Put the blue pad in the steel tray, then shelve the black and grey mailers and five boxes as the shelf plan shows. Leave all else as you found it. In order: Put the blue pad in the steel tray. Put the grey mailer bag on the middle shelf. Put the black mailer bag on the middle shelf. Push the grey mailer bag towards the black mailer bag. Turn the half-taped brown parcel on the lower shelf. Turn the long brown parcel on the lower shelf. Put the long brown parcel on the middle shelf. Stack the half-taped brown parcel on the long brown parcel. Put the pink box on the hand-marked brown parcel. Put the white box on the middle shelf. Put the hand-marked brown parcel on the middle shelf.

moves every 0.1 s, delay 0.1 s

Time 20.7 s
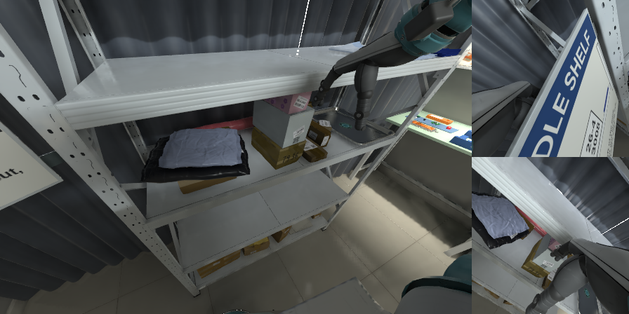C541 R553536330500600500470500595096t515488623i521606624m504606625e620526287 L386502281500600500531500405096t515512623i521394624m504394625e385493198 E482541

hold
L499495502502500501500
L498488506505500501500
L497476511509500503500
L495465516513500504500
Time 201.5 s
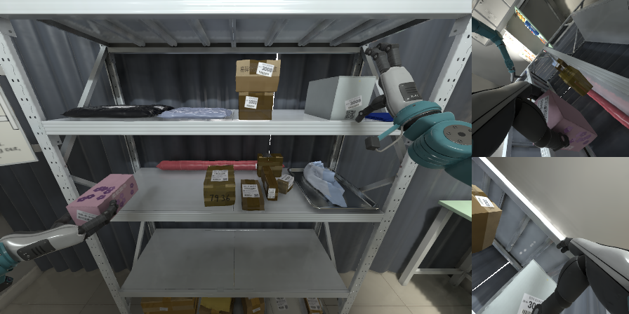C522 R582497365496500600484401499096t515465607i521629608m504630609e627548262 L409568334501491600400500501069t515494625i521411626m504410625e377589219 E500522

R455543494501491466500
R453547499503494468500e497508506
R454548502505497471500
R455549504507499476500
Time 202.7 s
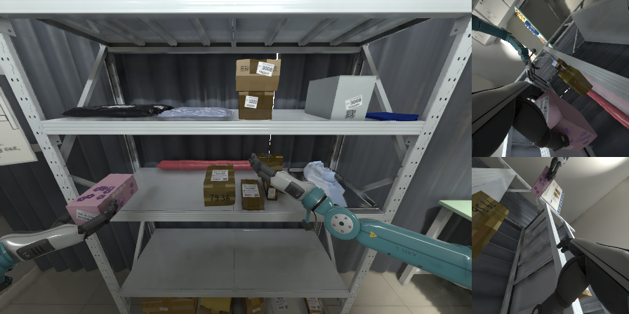C522 R528556365488485598411457483096t515464607i521629608m504630609e613569278 L409568334501491600400500501069t515494625i521411626m504410625e377589219 E500522

R453548499503507496500e459530518
R452546499500507494500e457528515
R452544499499507491500e457523514
R454539502497505487500e460513514
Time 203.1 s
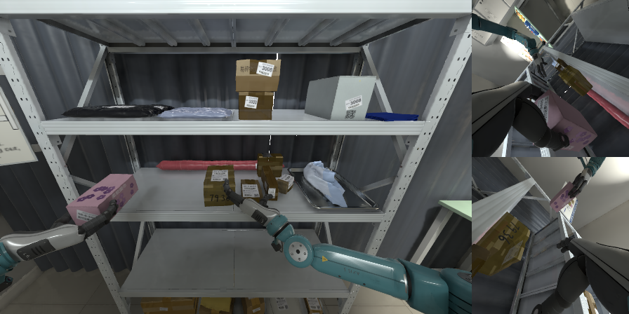C522 R508576365496480598407465489096t515464607i521629608m504630609e596581285 L409568334501491600400500501069t515494625i521411626m504410625e377589219 E500522

R458533506494503483500e465502515
R465524512491501482500e471489517
R472518517489499483500e476479518
R482510518490498486500
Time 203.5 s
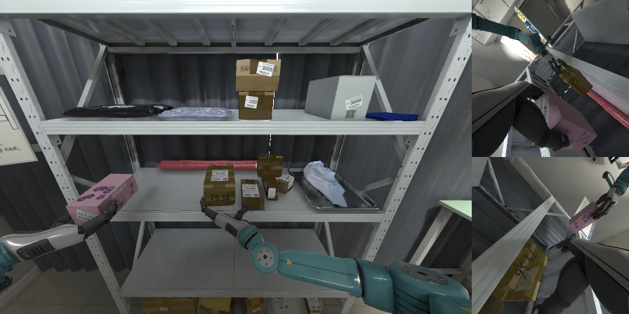C522 R491590367498488599401486496096t515464607i522629608m504630609e581582292 L409568334501491600400500501069t515494625i521411626m504410625e377589219 E500522

R491505516492498490500 Lt502471497i500520499m499510499
R497502510
hold
hold
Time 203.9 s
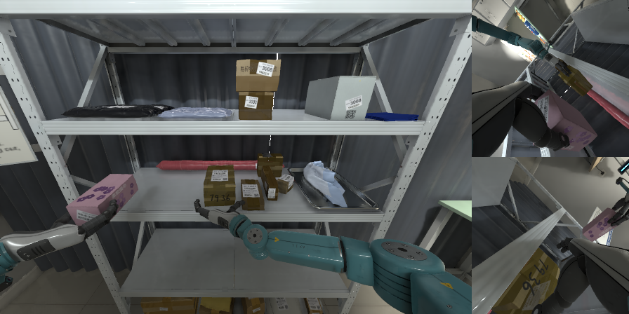C522 R486593374495499600400500495096t515464607i521629608m504630609e576575297 L409568334501491600400500501069t516494625i522411626m504410625e377589219 E500522

hold
hold
R500500508500500499500
R499500517
R499499523499499500500
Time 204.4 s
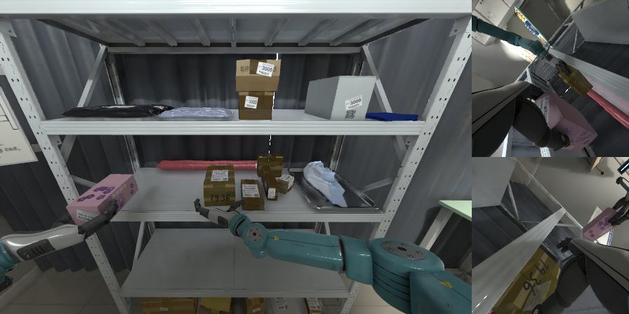C522 R486594375495500600400500495096t515464607i521629608m504630609e575575297 L409568334501491600400500501069t516494625i522411626m504410625e377589219 E500522

R499499523
R500500519
R499500513
R499500507
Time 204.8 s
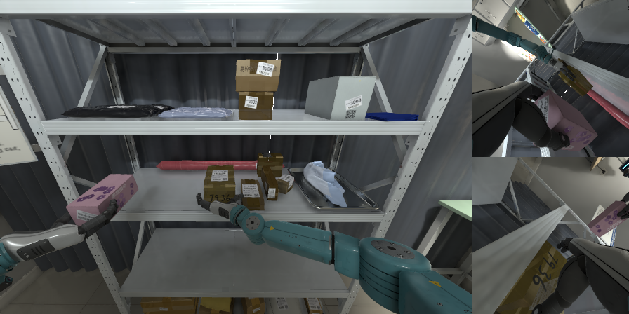C522 R485593384494500600400500494096t515464607i521629608m504630609e570575297 L409568334501491600400500501069t516494625i522411626m504410625e377589219 E500522

hold
R500500500
Rt500501501
Lt500471497m500509499
Ri500495505m500494505
Rt500500499i500489509m500489509
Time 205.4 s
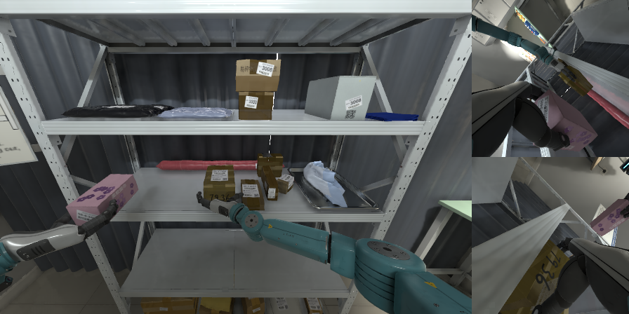C522 R485593386494500600400500494096t515464607i521629608m504630609e569576297 L409568334501491600400500501069t516494625i522411626m504410625e377589219 E500522

Rt500500499i500488510m500488510
Ri500494505m500488509
Ri500501498m500487508
Rt500503503i499494502m500499499
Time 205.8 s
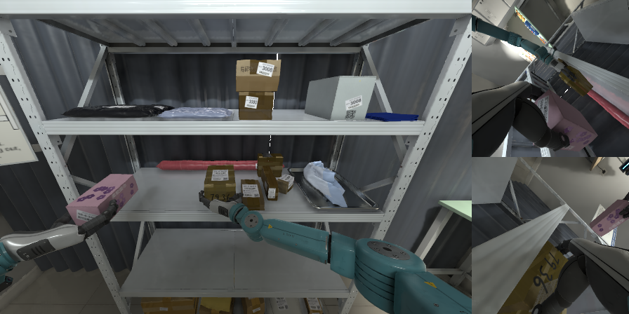C522 R485593385493500600400500493096t515464606i522621616m504618619e569576298 L409568334501491600400500501069t516494625i522411626m504410625e377589219 E500522

Rt500512508i499487505m500496498
Rt500520512i499479508m500493499
Rt500520511i500482506m500491501
Rt500513508i500488505m500494502
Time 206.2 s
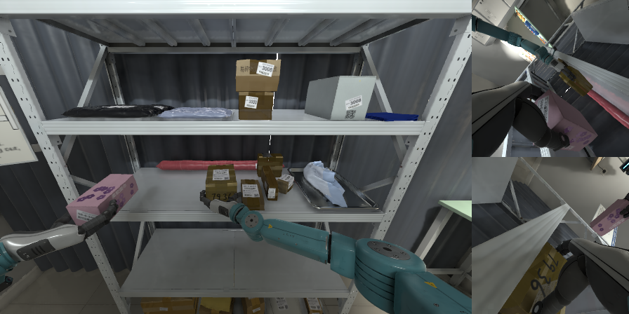C522 R485593386494500600400500494096t515470611i521613619m504613619e569576298 L409568334501491600400500501069t516494625i522411626m504410625e377589219 E500522

Rt500512506i500491504
Rt501514505i500487506m500489506
Rt501521506i500483506m500488506
Rt500520504i500483504m500489504
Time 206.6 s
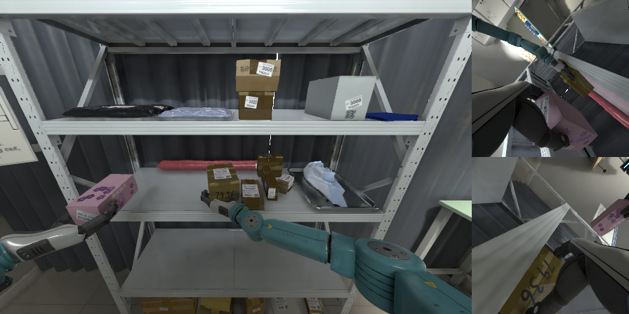C522 R485593386494500600400500494096t515486620i521602624m504606622e569576298 L409568334501491600400500501069t516494625i522411626m504410625e377589219 E500522

Rt500517502i500485501m500491500
Rt500504501i500494500m500496499
Rt500500502i500492498m500491499
Rt500501502i500493498
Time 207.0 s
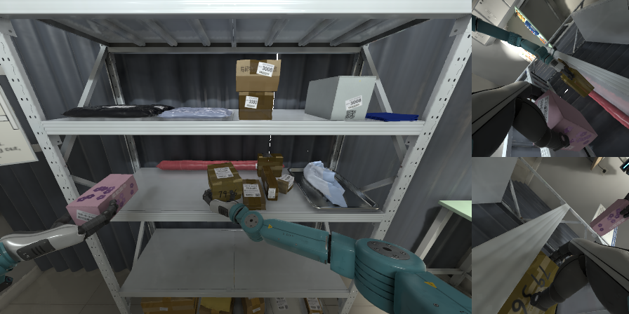C522 R485593386494500600400500494072t516504625i521588628m504592626e569576298 L409568334501491600400500501069t516494625i522411626m504410625e377589219 E500522

Rt500499501i500495498
Rt500498500i500498499
hold
Rt500498499i500499500
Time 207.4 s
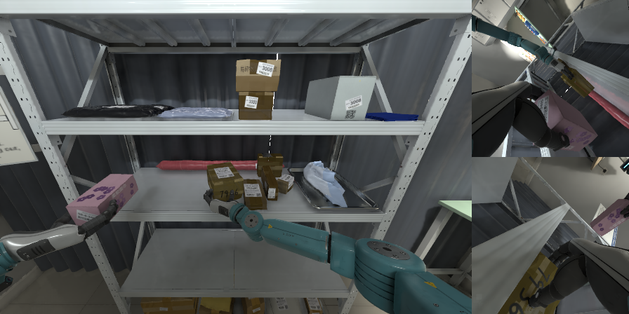C522 R485593386494500600400500494069t516501626i521585625m504586625e569576297 L409568334501491600400500501069t516494625i522411626m504410625e377589219 E500522

R500500499t500497499i500501500
R500500493
R501500486t499500499i500510500m500509500
R501499479t500495499i500515500m500514500e513494500
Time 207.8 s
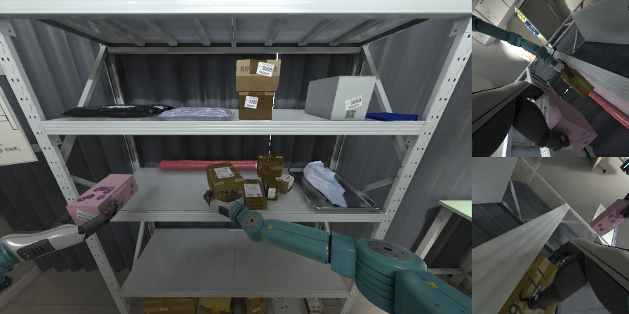C522 R485593385494500600400500494072t516498625i521585625m504586625e570576297 L409568334501491600400500501069t516494625i522411626m504410625e377589219 E500522

R501499481t500490498i500518499m500518500e512494500
R500500489t500489498i500511499m500514499
Ri500507498
hold
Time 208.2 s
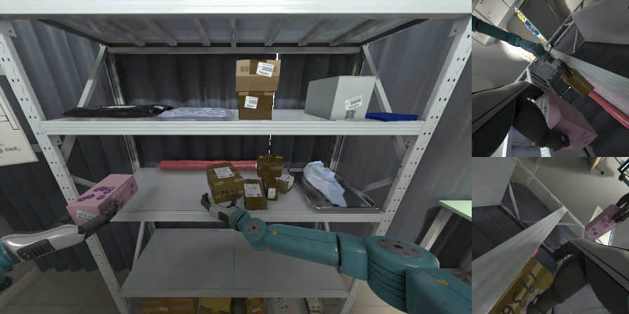C522 R485593378494500600400500494096t515490623i521604625m504604625e574574297 L409568334501491600400500501069t516494625i522411626m504410625e377589219 E500522

hold
Rt500499500m500501500
Rt500493496i500510495m500507497
Rt500489494i500510494m500512493
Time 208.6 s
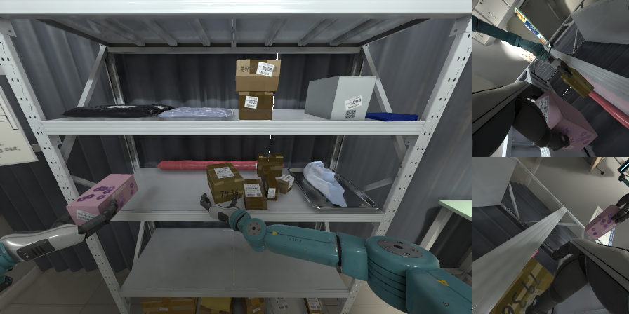C522 R485593378494500600400500494096t515486622i521603625m504607624e574574297 L409568334501491600400500501069t516494625i522411626m504410625e377589219 E500522

Rt502485491i500519489m500512492
Rt501484489i500516488m500516488
Rt499488490i500515488m500512490
Rt500493493i500509492
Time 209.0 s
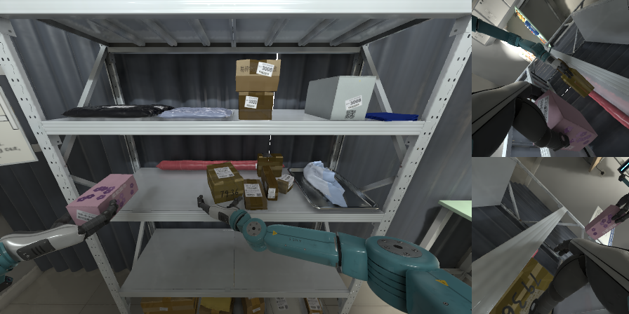C522 R485593378494500600400500494096t516469612i521622614m504624614e574574297 L409568334501491600400500501069t516494625i522411626m504410625e377589219 E500522

Rt500497497
Rt497499499
Rt500500499
hold
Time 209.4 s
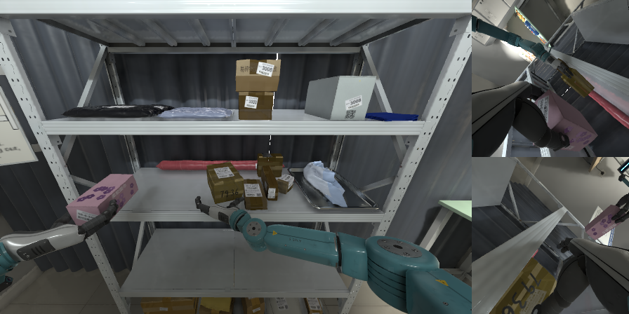C522 R485593378494500600400500494096t514465608i521628608m504629609e574574297 L409568334501491600400500501069t516494625i522411626m504410625e377589219 E500522

hold
hold
R497498499498503501500
R493496497495507501500
R488493495490512501500
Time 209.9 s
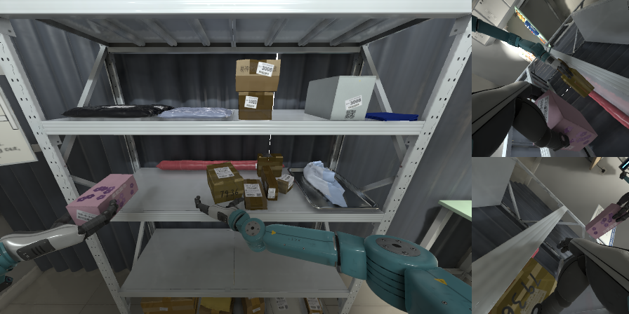C522 R485593378497502600400499497096t516465607i521629608m504629609e573574298 L409568334501491600400500501069t516494625i522411626m504410625e377589219 E500522

R485492494486515500500
R486489494483515498500
R489487494481513496500
R493485494479509495500
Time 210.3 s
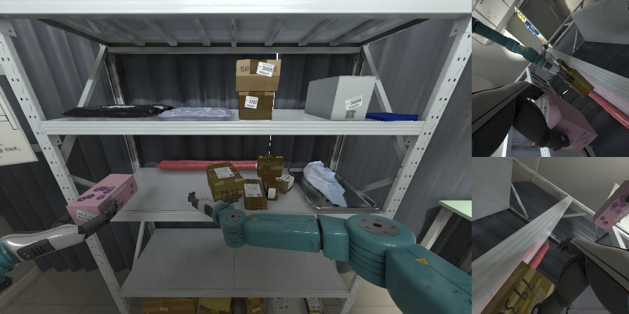C522 R480590375516522596401502516096t516465607i521629608m504629609e564564301 L409568334501491600400500501069t516494625i522411626m504410625e377589219 E500522

R497485495477504495500
R502486496477499496500
R508488498478494497500
R514490498479490499500
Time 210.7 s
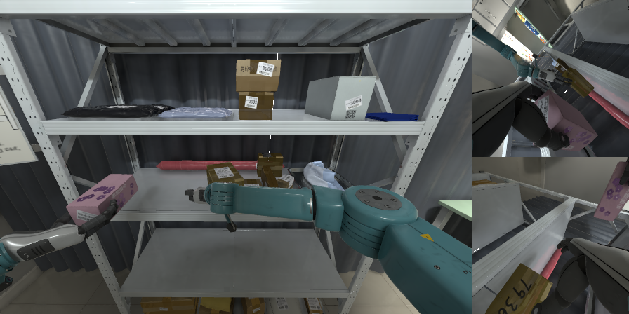C522 R480585373522548585403515517096t516465607i521629608m504629609e558550303 L409568334501491600400500501069t516494625i522411626m504410625e377589219 E500522

R519492499481486502500
R521496498484483505500
R523499498488482506500
R525501497490483507500
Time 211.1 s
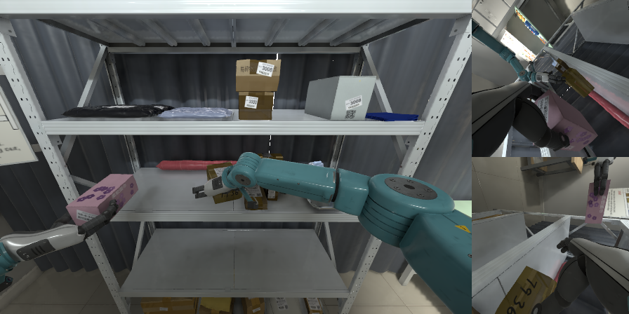C522 R487583372504568573401513493096t516465607i521629608m504629609e567543303 L409568334501491600400500501069t516494625i522411626m504410625e377589219 E500522

R525503497492484508500
R520503497495487507500
R513503498497491505500
R505501499499495503500
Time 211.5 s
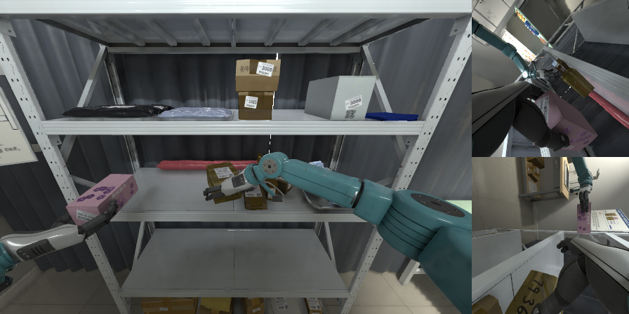C522 R495584371482574565404502472096t516465607i521629608m504629609e577551301 L409568334501491600400500501069t516494625i522411626m504410625e376589219 E500522

R502501500
hold
hold
hold
B504500500
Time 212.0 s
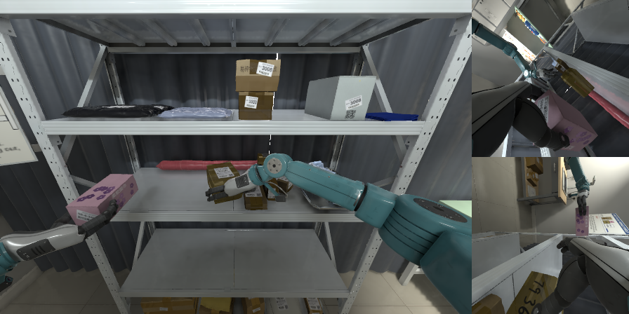C522 R496584371479574564405500469096t516465607i521629608m504629609e579553301 L409568334501491600400500501069t516494625i522411626m504410625e377589219 E500522

B516500500
B530500500
R500502504499500500500 B536500500
B529500500
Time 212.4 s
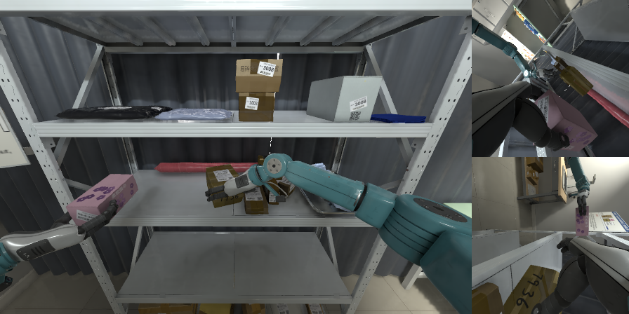C522 R496584371479574564405500469096t516465607i521629608m504629609e579553299 L409568334501491600400500501069t515494625i522411626m504410625e377589217 E500522

Lt502470497i498520499m501509499 B514500500
hold
hold
hold
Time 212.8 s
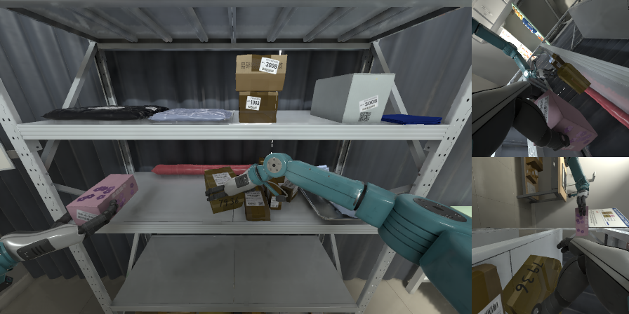C522 R496584371479574564405500469096t516465607i521629608m504629609e579553301 L409568334501491600400500501069t516494625i521411626m505410625e377589219 E500522

hold
hold
hold
R499500507500499500500
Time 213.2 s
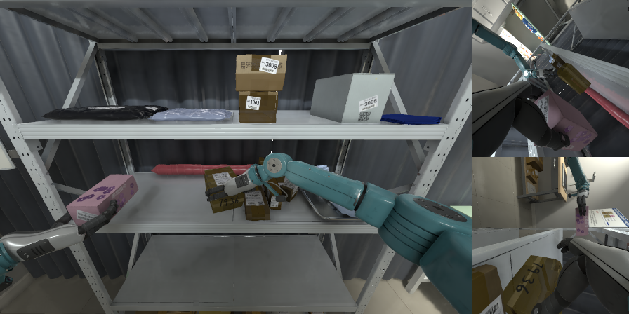C522 R496584370479574564405500469096t516465607i521629608m504629609e579553301 L409568334501491600400500501069t516494625i521411626m505410625e377589219 E500522

R497500516500498500500
R494500521
R492499522
R493500519
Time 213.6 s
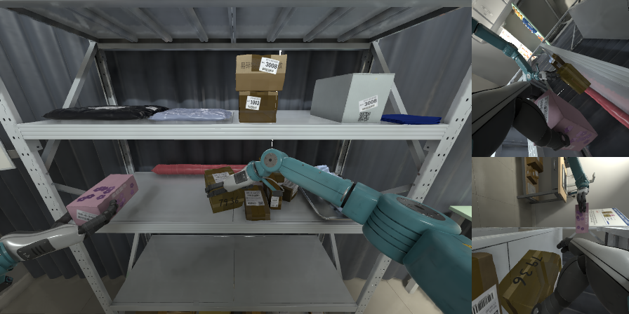C522 R494584377478574563405500467096t516465607i521629608m504629609e573553302 L409568334501491600400500501069t516494625i521411626m505410625e377589218 E500522

R495500514 Lt500471496
R497500507t499500501
R499500503
hold
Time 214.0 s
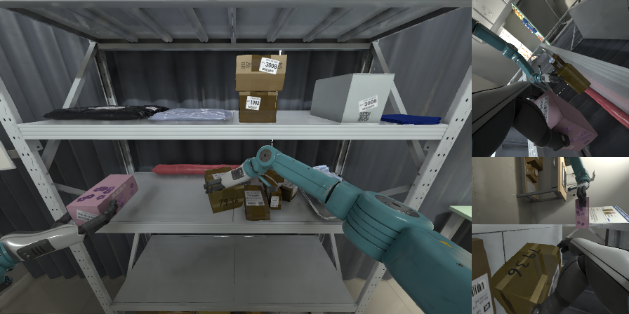C522 R492584382478574563405500468096t515464607i521629608m504629609e563553303 L409568334501491600400500501069t516494625i521411626m505410625e377589219 E500522

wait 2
Rt500506505i500495504m500495504
R500501499t500512509i500490509m500490509
Rt500512509i500489509m500489509
Rt501501502i500502498m500489509
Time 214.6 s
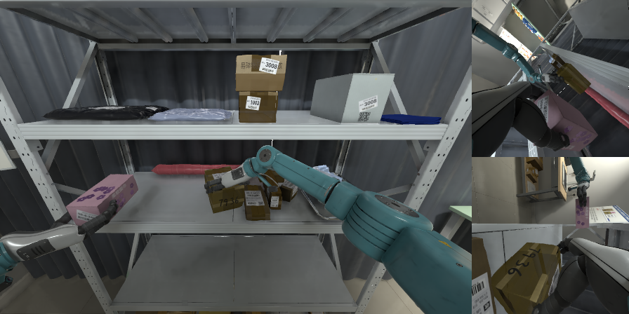C522 R492584382478574563405500468096t514468611i521626611m504625613e563553303 L409568334501491600400500501069t516494625i521411626m505410625e377589219 E500522

Rt502495495m500488508
Rt502501499i500492504m500499499
Rt502504502m500501497
Rt502509505i500490507
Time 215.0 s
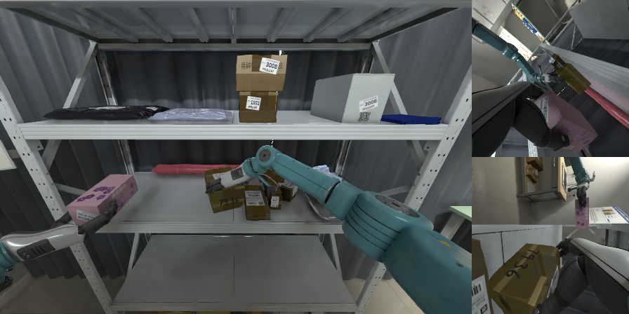C522 R492584382478574563406500467096t513468610i521625611m504618620e564553303 L409568334501491600400500501069t516494625i521411626m505410625e377589219 E500522

R502502501m501500499
Rt502504502i501496502m500498500
Ri501495503
hold
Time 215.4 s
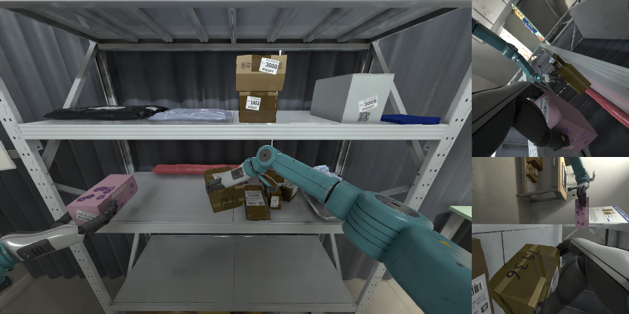C522 R492584382478574563405500468096t512471612i520622614m504619617e563553303 L409568334501491600400500501069t516494625i521411626m505410625e377589219 E500522

hold
hold
Rt505503502i501496502 Lt499471497i500520499m499509499
hold
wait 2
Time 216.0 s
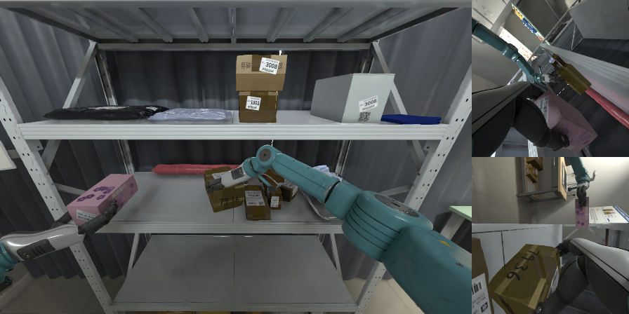C522 R492583382478574563405500468096t512472612i520622614m504619617e563553303 L409568334501491600400500501069t515494625i521411626m504410625e377589219 E500522

R502503500500500500500
hold
hold
R501503500
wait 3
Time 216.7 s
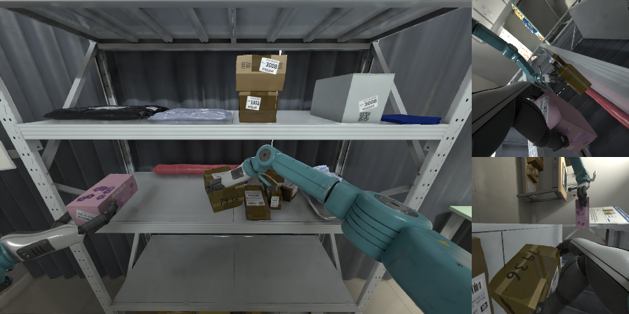C522 R492583382478574563406500467096t512472612i520622614m504619617e563552303 L409568334501491600400500501069t514494625i521411626m504410625e377589219 E500522

hold
Lt502470497
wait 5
Rt506503502m499498501
hold
hold
R502503500
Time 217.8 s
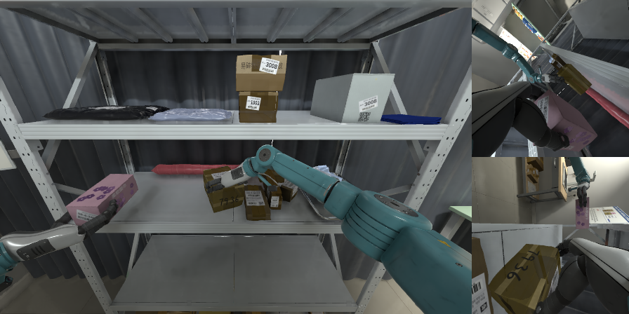C522 R492583382478574563406500467096t512472613i520622614m503619617e563552303 L409568334501491600400500501069t515494625i521411626m504410625e377589219 E500522

hold
hold
R500500500500500500500
hold
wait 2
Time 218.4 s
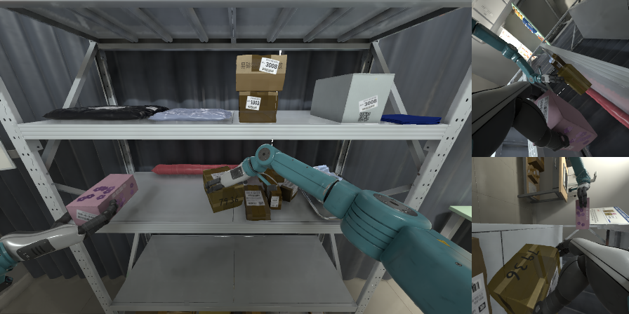C522 R492583382478574563406501466096t514472613i521622614m503619617e563552303 L409568334501491600400500501069t515494625i521411626m504410625e377589219 E500522

R500500500500500500500t503502502
hold
hold
Rt501502501m500497501
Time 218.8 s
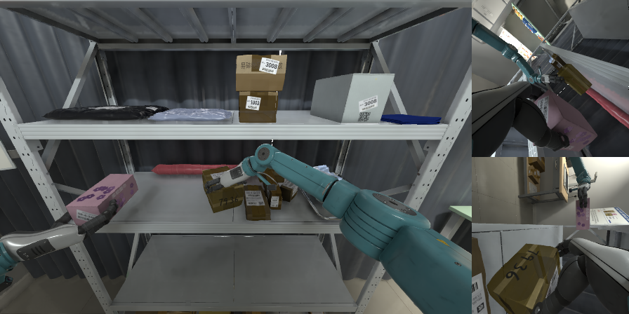C522 R491583382478574563406501466096t515473614i521621614m503619617e562552303 L409568334501491600400500501069t515494625i521411626m504410625e377589219 E500522

Rt500503501i500496502m500496502
R500500500500500500500t499504503i500495504m501495503
Rt499506503i500494504m501494503
Rt499507504i500494504m501494503
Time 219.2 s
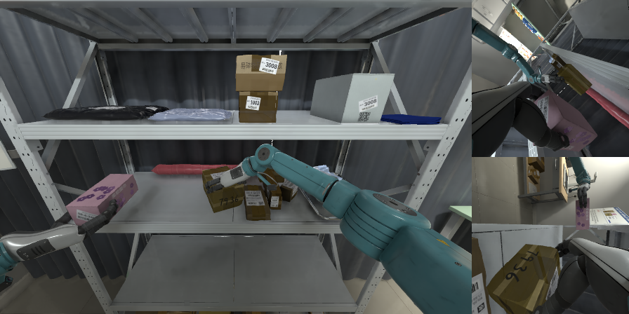C522 R491583382478574563406501466096t514474615i521620616m503617619e562552303 L409568334501491600400500501069t515494625i521411626m504410625e377589219 E500522

Rt500510505i500493504m500494503
Rt500510504i500494503m500495502
Rt500504502i500498501m500498500
Rt500499499i500501499m500501499
Rt499498499i501501499m500501499
Rt499497498i501501499m500502498
